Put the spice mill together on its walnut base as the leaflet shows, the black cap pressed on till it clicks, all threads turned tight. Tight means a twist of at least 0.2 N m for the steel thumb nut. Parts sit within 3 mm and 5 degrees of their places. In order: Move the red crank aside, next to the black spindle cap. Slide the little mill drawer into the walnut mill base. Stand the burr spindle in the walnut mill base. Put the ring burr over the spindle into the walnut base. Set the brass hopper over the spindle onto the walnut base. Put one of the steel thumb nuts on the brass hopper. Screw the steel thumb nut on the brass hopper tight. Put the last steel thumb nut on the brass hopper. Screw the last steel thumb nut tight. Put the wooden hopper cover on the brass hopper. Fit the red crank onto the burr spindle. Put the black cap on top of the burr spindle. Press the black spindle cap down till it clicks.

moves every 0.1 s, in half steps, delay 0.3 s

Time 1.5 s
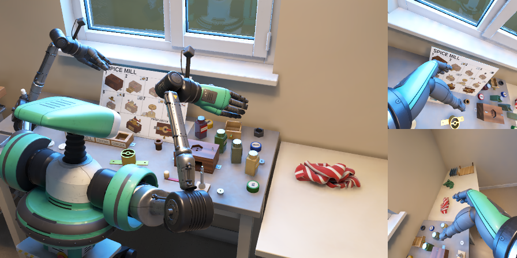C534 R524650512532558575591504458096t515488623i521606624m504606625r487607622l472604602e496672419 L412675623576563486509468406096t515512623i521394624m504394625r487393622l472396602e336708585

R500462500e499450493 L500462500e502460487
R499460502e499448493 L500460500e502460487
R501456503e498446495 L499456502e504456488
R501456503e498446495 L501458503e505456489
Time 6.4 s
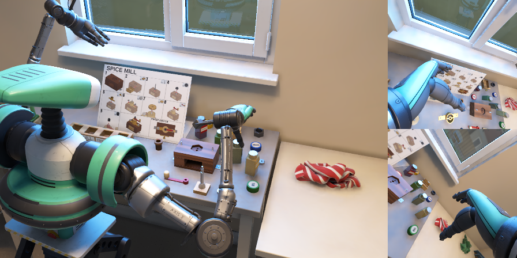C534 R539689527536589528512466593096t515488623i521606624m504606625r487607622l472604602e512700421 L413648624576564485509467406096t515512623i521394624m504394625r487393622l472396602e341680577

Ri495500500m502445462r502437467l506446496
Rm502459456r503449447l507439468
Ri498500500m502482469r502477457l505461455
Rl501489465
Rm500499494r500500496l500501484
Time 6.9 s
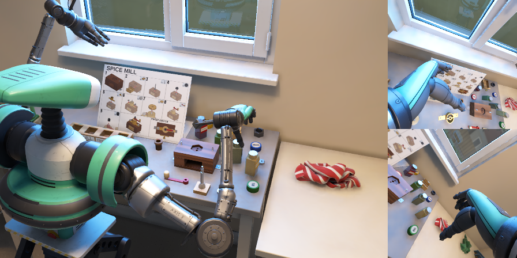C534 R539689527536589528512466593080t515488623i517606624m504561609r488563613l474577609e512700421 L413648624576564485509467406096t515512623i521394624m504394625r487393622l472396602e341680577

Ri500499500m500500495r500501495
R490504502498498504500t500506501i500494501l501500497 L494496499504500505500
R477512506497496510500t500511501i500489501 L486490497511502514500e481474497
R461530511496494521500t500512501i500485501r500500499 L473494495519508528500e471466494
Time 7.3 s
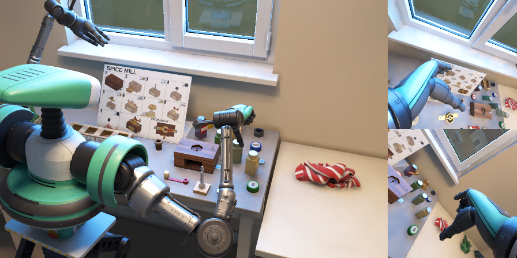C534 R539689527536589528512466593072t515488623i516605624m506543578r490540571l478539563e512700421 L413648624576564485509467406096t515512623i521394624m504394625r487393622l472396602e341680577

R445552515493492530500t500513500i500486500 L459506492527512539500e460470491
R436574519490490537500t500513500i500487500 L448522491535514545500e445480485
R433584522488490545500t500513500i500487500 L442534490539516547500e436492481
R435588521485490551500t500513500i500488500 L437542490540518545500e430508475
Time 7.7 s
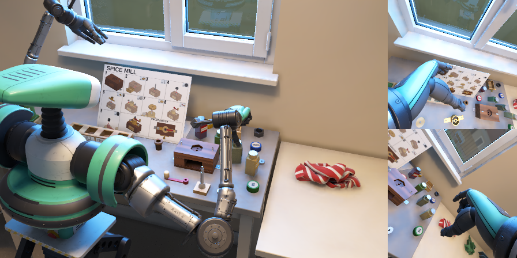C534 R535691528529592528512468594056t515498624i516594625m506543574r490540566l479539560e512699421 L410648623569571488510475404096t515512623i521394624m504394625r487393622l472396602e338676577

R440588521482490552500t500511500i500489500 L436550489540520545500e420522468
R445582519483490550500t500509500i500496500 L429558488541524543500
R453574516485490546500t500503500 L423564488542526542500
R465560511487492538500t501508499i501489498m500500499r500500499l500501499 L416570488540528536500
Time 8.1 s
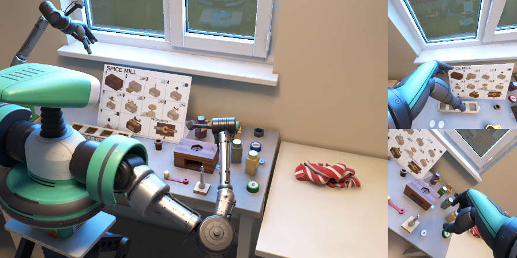C534 R522706531503598522513478597035t515511624i516579625m506543574r490540566l479539560e512699421 L400653622546589501504499400096t515512623i521394624m504394625r487393622l472396602e325675573

R474548507490494529500t500501500i499498500m500500501r500500499 L412576487536530534500
R482534504493496519500t500506499i500495499m501500500 L413580485531532532500
R492522503t501519495i502485495m500500498r500500498l500500498 L412582484526532529500e399422329
R497510501t499500500i499502500m500501500r500500501l500500501 L411586486519532528500
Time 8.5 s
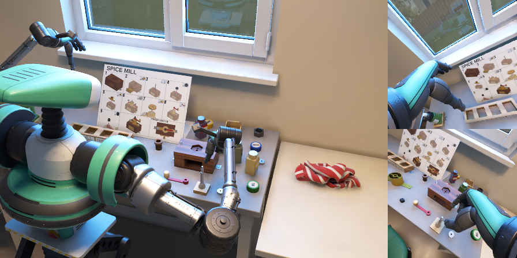C534 R511722534469595509512494599022t515521624i516572625m506543574r490540566l479539560e515695424 L384665621520595524484527405096t515512623i521394624m504394625r487393622l472396602e304679560

R500504500i499507502m500500501r500500501 L412588488514530525500
Rm500500502 L419588492509528522500
Rt500495501 L437576497503522515500
L458558499501514512500
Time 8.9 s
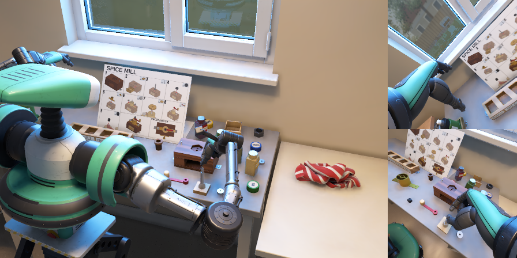C534 R507728535459591504510500600001t516535622i517559622m506543573r490540565l478539558e516692425 L364683618504590543453539421096t515512623i521394624m504394625r487393622l472396602e284667528

L480534499
L494516499
L500504500500500500500
L500500500
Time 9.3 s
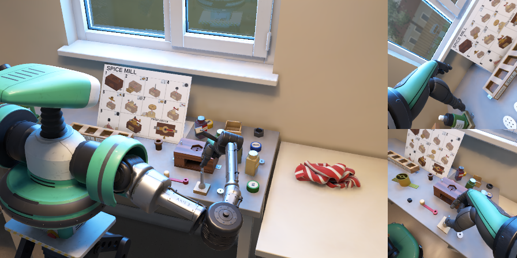C534 R507728535459591504510500600018t515524624i515570626m506543574r490540566l478539560e516693425 L350699617499589546436535431096t515512623i521394624m504394625r487393622l472396602e282660513

hold
hold
R500504500501500503500
R499524497
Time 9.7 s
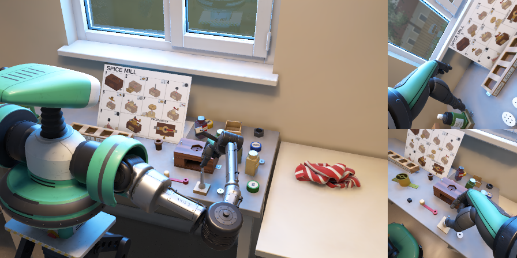C534 R507728535459591504510500600018t515524624i515570626m506543574r490540566l478539560e516693425 L350701617499589546435534432096t515512623i521394624m504394625r487393622l472396602e282660513

R499546493
R499566493e495506493
R499574497
R497574501
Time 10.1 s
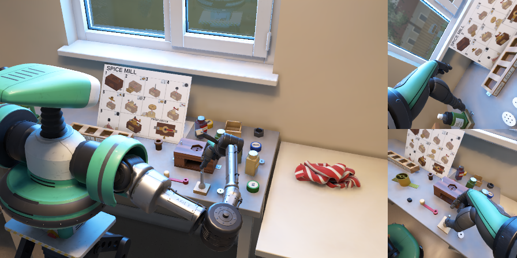C534 R507731535458590504510500600018t515524624i515570626m506543574r490540566l478539560e516693425 L349701617499589546436534432096t515512623i521394624m504394625r487393622l472396602e282660513

R499562502500500500500
R500540500
R500518500
hold
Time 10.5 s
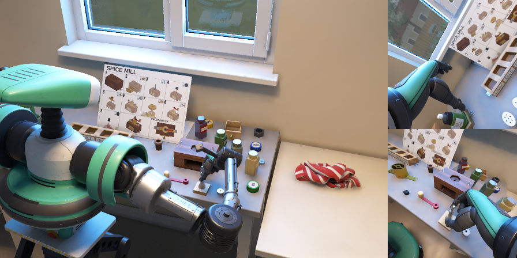C534 R507744534457590504510500600018t515524624i515570626m506543575r490540566l478539560e516694425 L350701617499589546436534432096t515512623i521394624m504394625r487393622l472396602e282660513

L500500500
hold
hold
R502498501t500503500i499497500
R504498500t500505500i499495500
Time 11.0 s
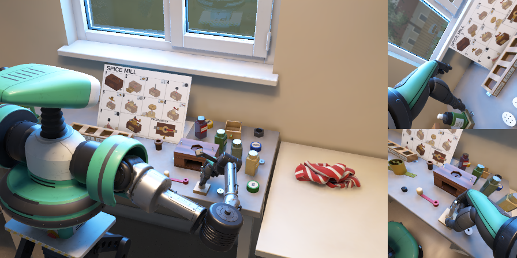C534 R507750534457590504510500600018t515524624i515570626m506543575r490540566l478539560e516694425 L350701617499589546436534432096t515512623i521394624m504394625r487393622l472396602e282660513

Rt500505500i500494500
Rt500504500i501494500
Rt500504500i501494500
Rt500504500i500494500
Rt500504500i500494500
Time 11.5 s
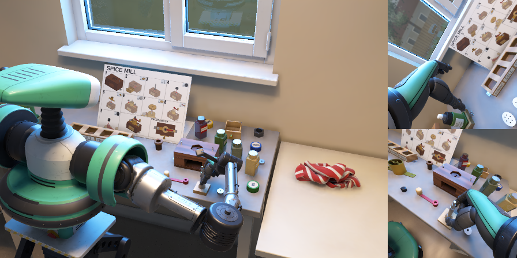C534 R508750534457590504510500600012t515528624i515566626m506543574r490540566l478539560e516693425 L350701617499589546436534432096t515512623i521394624m504394625r487393622l472396602e282660513

Rt500504500i501494500
Rt500504500i501495500
Rt500504499i501494498
Rt501513496i502485494m500500497r500500498l501500498
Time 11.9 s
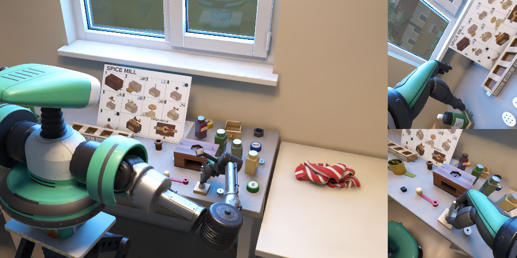C534 R508749534457590504510500600004t515532624i516559626m506543574r490540566l478539560e516693425 L350701617499589546436534432096t515512623i521394624m504394625r487393622l472396602e282660513

Rt502522491i504476489r500500497
Rt503525490i505475488m500500497l501500497
Rt503526490i505474488m500500497r500500497
Rt504525490m500500497r500500497l501500498
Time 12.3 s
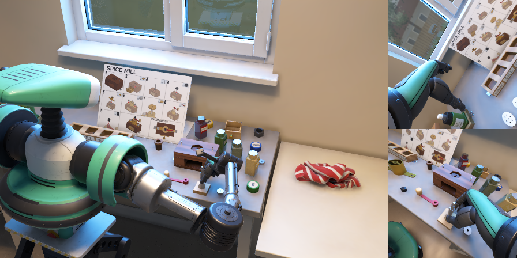C534 R508749534457590504510500600002t515533625i516557626m506543574r490540566l478539560e516693425 L350701617499589546436534432096t515512623i521394624m504394625r487393622l472396602e282660513

Rm500500497r500500497l500500498
R500500500m500500497r500500497l500500498
hold
Rm500500497r500501497l500501498
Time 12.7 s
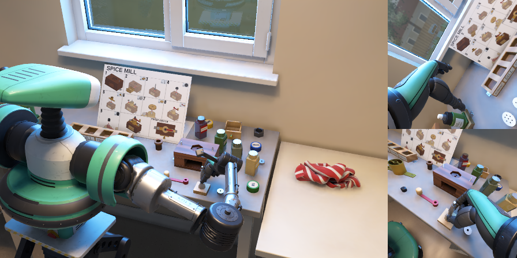C534 R508750534457590504510500600000t514535624i516556626m506544570r490540562l479540557e516693425 L350701617499589546436534432096t515512623i521394624m504394625r487393622l472396602e282660513

R502500501
R505500503m500500497r500501498l500501498
R510500503
R512500504
R512500504m500501499r500501499l500501499
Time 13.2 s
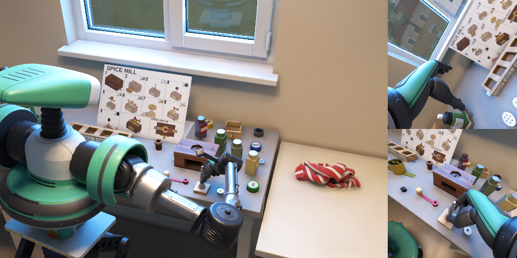C534 R508750534457590504510500600000t515535624i516556626m506544565r490541558l478541553e516693425 L350701617499589546436534432096t515512623i521394624m504394625r487393622l472396602e282660513

R512500504
R511500505
R511500505r499501499
R511500505e509480509
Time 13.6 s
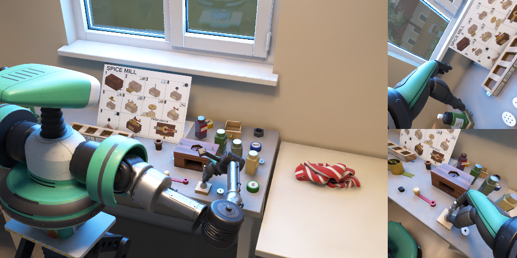C534 R510749535458590504510500600000t515535624i516555626m507544563r490542557l478541552e517692427 L349701617499589546436534432096t515512623i521394624m504394625r487393622l472396602e282660513

R510500503
R509500505
R511500505
R509500505
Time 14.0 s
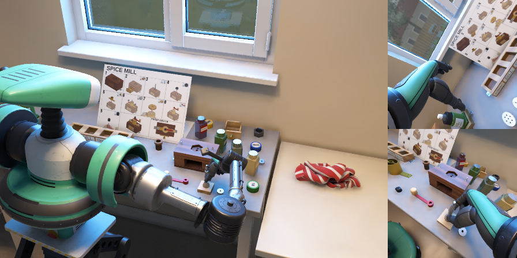C534 R512750536457590504510500599000t515535624i516555626m507545563r490542556l478542551e518690428 L350701617499589546436534432096t515512623i521394624m504394625r487393622l472396602e282660513

hold
hold
hold
Rt502513496i502487495
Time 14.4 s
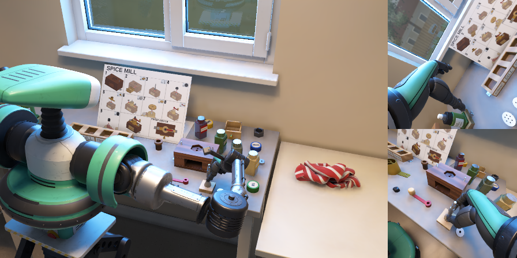C534 R514750537458590504510500599000t515535624i516555626m507545563r490543556l478542551e520687430 L350701617499589546436534432096t515512623i521394624m504394625r487393622l472396602e282660513

Rt501500500i500499500
Rt500499500i500501500
Rt500499500i500501500
Rt500499500i500502500
Rt500498500i500503500
Rt500492499i499511499m500498503r500500503l501498502
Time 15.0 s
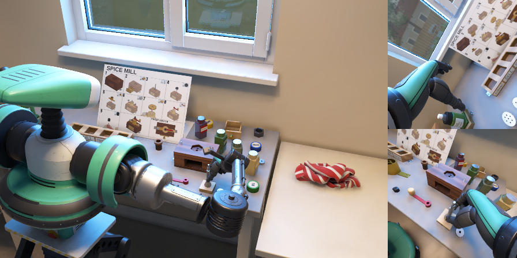C534 R514750537458590504510500599004t515532625i516557626m507545563r490543556l478542551e520687430 L350701617499589546436534432096t515512623i521394624m504394625r487393622l472396602e282660513

Rt500488499i499513499m500498504r500499504l500499503
Rt500492500m500499507r500498507l501498505
Rt500497500l500500504
Ri500501500m500501506r500500504l500500502
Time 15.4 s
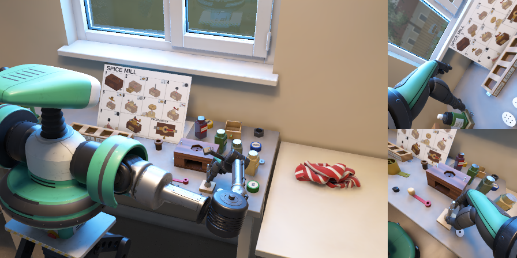C534 R514750537458590504510500599011t515528624i516564626m507544565r490542557l478541552e520687430 L350701617499589546436534432096t515512623i521394624m504394625r487393622l472396602e282660513

Rt500501500r500500502l500500502
Rr500500502
Rm500500502
Rr500500502l501500501
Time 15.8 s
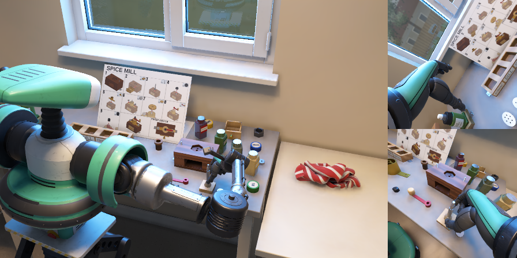C534 R514750537458590504510500599020t515522624i515571625m507543572r490541564l478540557e520687430 L350701617499589546436534432096t515512623i521394624m504394625r487393622l472396602e282660513

hold
R500490500
R500474500l500499501
R501454498
R502434496
R501422498
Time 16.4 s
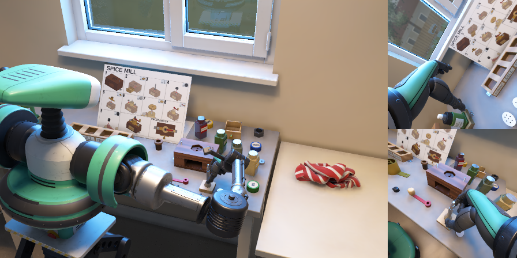C534 R514750537458590504510500599020t515522624i515571625m507543574r490541566l479540559e520687430 L350701617499589546436534432096t515512623i521394624m504394625r487393622l472396602e282660513

R500416500
R500434500
R501466498
hold
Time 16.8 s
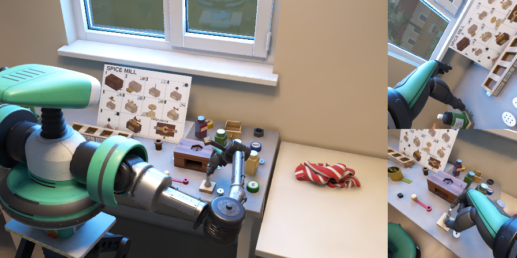C534 R514737537458590505510500599020t515522624i515571625m507543574r490541566l478539560e518691428 L350701617499589546436534432096t515512623i521394624m504394625r487393622l472396602e282660513

R500500500
hold
hold
Lr500502500
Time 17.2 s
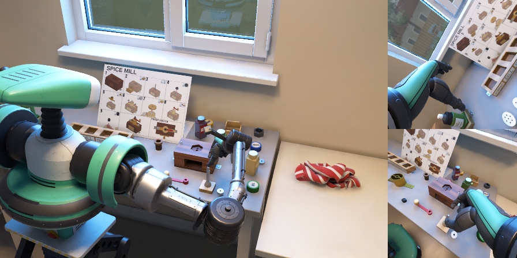C534 R514729537458590504510500600020t515522624i515571625m507543574r490541566l478539560e518691428 L350701617499589546436534432096t515512623i521394624m504394625r487393622l472396602e282660513

Li501500500m501500500r500520501l501508504
Li502500500r501551487l503537506
Li502500500m502500500r502562458l507561486
Lr502542447l506553460
Lr502515462l505527456
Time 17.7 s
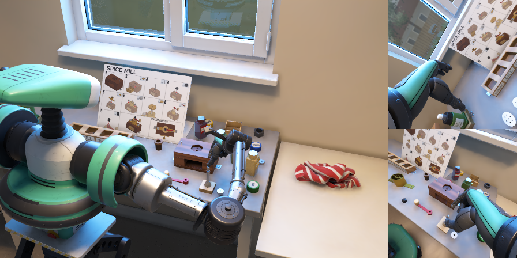C534 R514729537457590504510500600020t515522624i515571625m507543574r490541566l478539560e518691428 L350701617499589546436534432096t515512623i521394624m504394625r487399622l472397603e282660513

Lr501501486l501504474
Ll500500491
R501496498499500497500 L500494500t500498501i501506501m500503500r500500496l500499495
R509480496504502488500 L501472498t500492501i501511501m500508500
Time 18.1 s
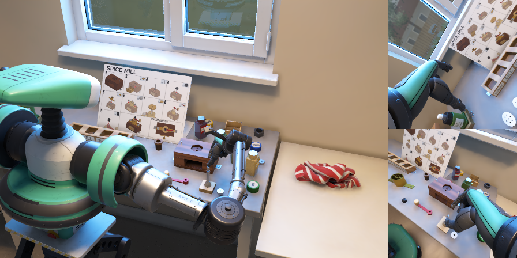C534 R514729537457590504510500600020t515522624i515571625m507543574r490541566l478539560e518691428 L350701617499589546436534432096t515512623i523394624m506394625r490460572l479462572e282660513

R518460491507504477500 L504442497500502500500t500489501i500514501m500512500
R532444482515508463500 L513408493501502498500t500488501i500512500m500512500l500500499
R541434476518510451500 L523384487501502494500t500488500i500511500m500512500
R549430474519512445500 L539376477501504489500t500488500i500511500m500512500
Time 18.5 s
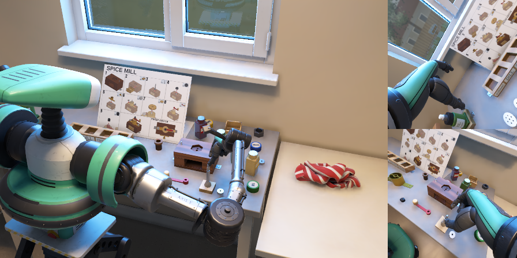C534 R515727536460592505510499599020t515522624i515571625m507543574r490541566l478539560e518691427 L350699617499589546435534432095t515509624i524401625m506397625r490460567l479461561e282660513

R554430474517514441500 L557382468500504487500t500488500i500512500m500512500
R557434473516514443500 L576398461499506484500t500488500i500511500m500512500
R556440475515512449500e478520482 L589416454500506482500t500489500i500505500m500511500
R549454478510508458500 L602436447499508479500t500492500i500504500m500505500e521536590
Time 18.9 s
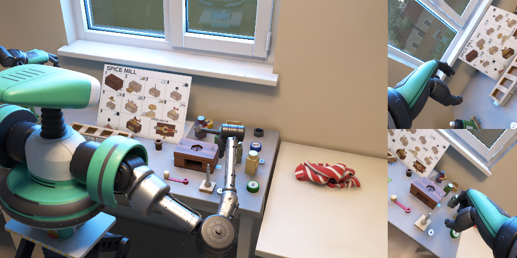C534 R525713532496598520514481597020t515522624i515571625m507543574r490541566l478539560e513700422 L356675613504588547436538433060t515492624i524418626m506415625r490460566l479461560e282661514

R540468483508506468500 L611452442498508481500t500498500m500503500
R525486490503504481500 L617470439498508483500
R513496497502502492500 L619484440497506485500t500495499i500504499m500504499r500499499l500500499
L621498439496506487500t500498500i500500499m500501500r500499500l501500500
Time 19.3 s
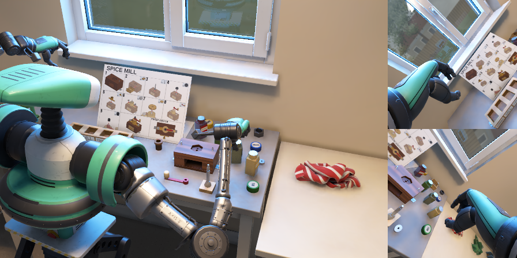C534 R536703529527592527512468594020t515522624i515571625m507543574r490541566l478539560e508705419 L372660605515587546438545436039t515481625i524426626m506426625r490460566l479461560e284665528

L624508438494506490500i500499500r500500501
L623520435492506494500
L619528435490506497500
L617536439489504499500
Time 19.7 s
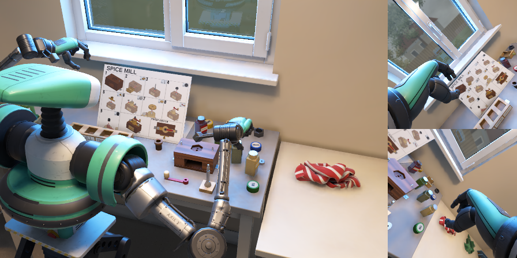C534 R539701528535589529511466593020t515522624i515571625m507543574r490541566l478539560e507706418 L399656592528586542441550437034t515478624i524429625m506429625r490459565l479461559e302680558

L616544440488504501500e619490543
L613552441489504503500
L610558444488504505500
L607562445487504507500
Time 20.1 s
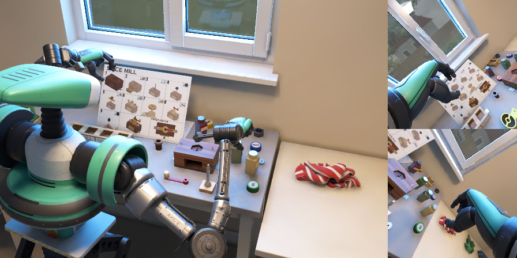C534 R539701527535589529511466593020t515522624i515571625m507543574r490541566l478539560e507706418 L424663579531588535440547435035t515478625i524427625m506428625r490460566l479461560e327681574

L605568448486504511500
L603576449485502512500
L599582452486502513500
L594588454486502513500e586518481
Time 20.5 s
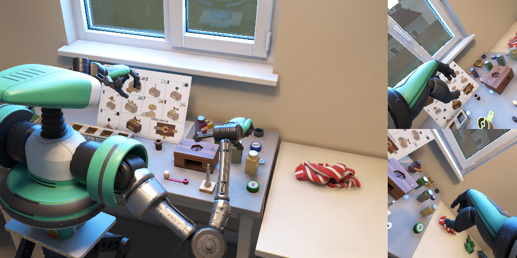C534 R539701527535589529511466593020t515522624i515571625m507543574r490541566l478539560e507706418 L446675567528592526436538433035t515478625i524428625m506428625r490460566l479461560e350680578

L590594456486502513500e574504479
L584600460486502515500e565500479
L577604463486502515500e566514473
L570612469486502513500e560532470
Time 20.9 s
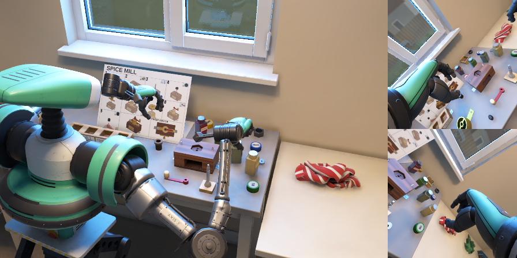C534 R539701527535589529511466593020t515522624i515571625m507543574r490541566l478539560e507706418 L466692557519597516432524431035t515478625i524428625m506428625r490460566l479461560e371683576

L565616470489502512500
L555622476489502512500
L547626479490502511500e537526472
L534626486492500507500e524520479
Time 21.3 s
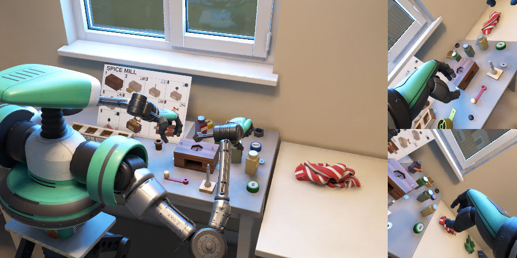C534 R539701527535589529511466593020t515522624i515571625m507543574r490541566l478539560e507706418 L481714550508599507430511430035t515478625i524428625m506428625r490460566l479461560e385685570

L524616492495500504500e516538477
L513596496496500503500e506552480
L505572498
L502544501
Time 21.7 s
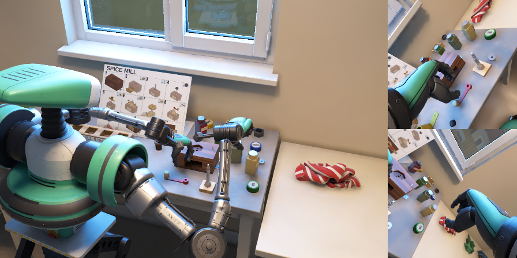C534 R539701527535589529511466593020t515522624i515571625m507543574r490541566l478539560e507706418 L490739545501600501429502430035t515478625i524428625m506428625r490460566l479461560e393691564

L500520500
L500506500
hold
L499500502
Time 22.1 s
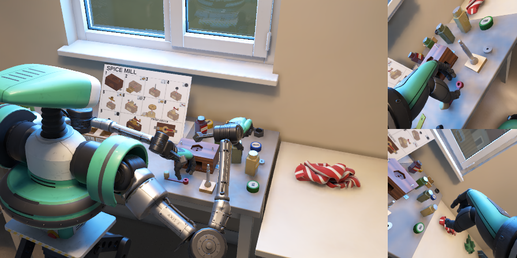C534 R539701527535589529511466593020t515522624i515571625m507543574r490541566l478539560e507706418 L491752545500600501429500430035t515478625i524428625m506428625r490460566l479461560e394699561

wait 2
L500500500
L502504501
L502510501
L502512501500498500500
L502510501
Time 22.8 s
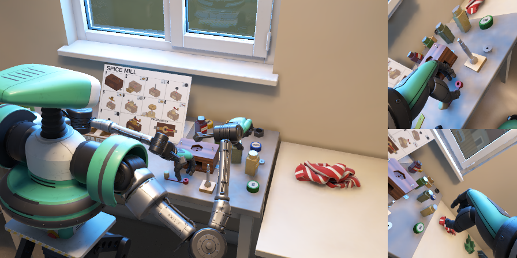C534 R539701527535589529511466593020t515522624i515571625m507543574r490541566l478539560e507706418 L491753545500600500429500430035t515478625i524428625m506428625r490460566l479461560e394700561

L502508501
L502510501
L502510501498498499500
L501510503
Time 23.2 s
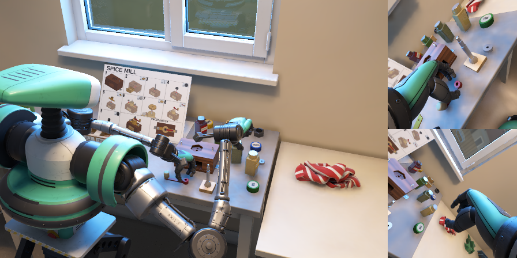C534 R539701527535589529511466593020t515522624i515571625m507543574r490541566l478539560e507706418 L491755545500600500429500429035t515478625i524428625m506428625r490460566l479461560e394701560

L501510503
L502512501
L501512498
L500510500e498516495
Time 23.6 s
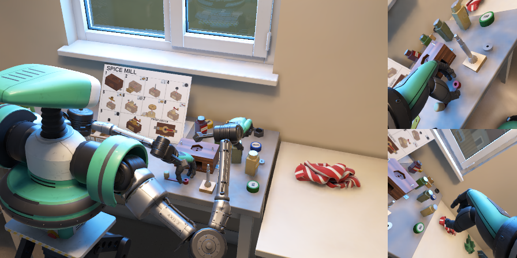C534 R539701527535589529511466593020t515522624i515571625m507543574r490541566l478539560e507706418 L492757545500600500430500429035t515478625i524428625m506428625r490460566l479461560e395702560

L500508500e495522493
L500506500e496518494
L500504500e498508495
L498506499
